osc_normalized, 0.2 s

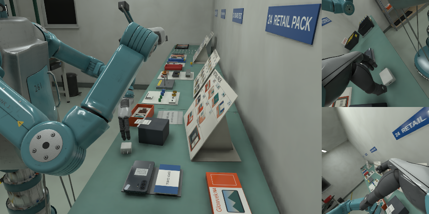R 454 -41 460, -40 90 -16, 91 41 4, 96, tips 15 -12 123, 21 106 124, 4 106 125. L 388 79 80, 6 -1 -100, 3 100 -1, 63, tips 15 -8 125, 21 -86 125, 4 -86 125. Base. Camera 410 -817 537, 13 92 -37, 99 -14 -1

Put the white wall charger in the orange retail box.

[0.000, 0.000, 0.000, 0.000, 0.000, 0.000, -1.00, 0.000, 0.000, 0.000, 0.000, 0.000, 0.000, 0.000, 0.000, 0.000, -0.017, -0.053, -0.022, 0.003, 0.058, -0.052, -0.30, 0.000, 0.000, 0.000, 0.000, 0.000, 0.000, 0.000, 0.000, 0.000, 0.000, 0.000, 0.000]
